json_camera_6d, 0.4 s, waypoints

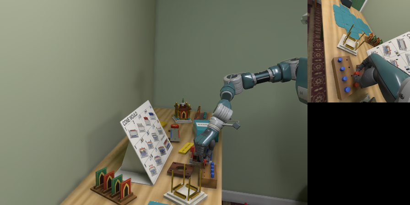R 224 253 1238, -3 97 24, -83 11 -54, 3, tips 15 34 124, 16 59 125, 6 45 65, -10 42 58, -21 41 53. Base. Camera 617, 3 -97 -24
{"arm": {"position": [0.224, 0.253, 1.238], "rotation": [0.554, 0.212, -0.805, -0.832, 0.108, -0.544], "gripper": 0.003, "thumb": [0.015, 0.034, 0.124], "index": [0.016, 0.059, 0.125], "middle": [0.006, 0.045, 0.065], "ring": [-0.010, 0.042, 0.058], "little": [-0.021, 0.041, 0.053]}, "base": [0.000, 0.000, 0.000]}

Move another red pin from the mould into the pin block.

{"arm": {"position": [0.225, 0.264, 1.241], "rotation": [0.554, 0.212, -0.805, -0.832, 0.108, -0.544], "gripper": 0.000, "thumb": [0.015, 0.041, 0.122], "index": [0.017, 0.052, 0.123], "middle": [0.006, 0.045, 0.065], "ring": [-0.010, 0.041, 0.059], "little": [-0.021, 0.041, 0.053]}, "base": [0.000, 0.000, 0.000]}
